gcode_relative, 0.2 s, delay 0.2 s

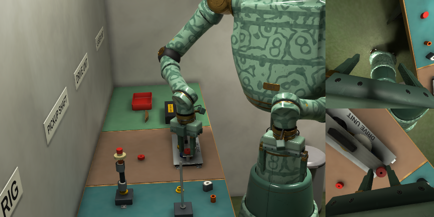R 303 -255 61, 0 0 -100, -2 100 0, 37. L 388 136 125, 0 0 -100, 0 -100 0, 110. Base. Camera 1497 508 808, -75 -54 -38, -57 82 -6

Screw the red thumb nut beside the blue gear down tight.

T1 G91 G1 X0.0 Y0.0 Z-0.6 A0.4 B0.0 C0.7 S28.9
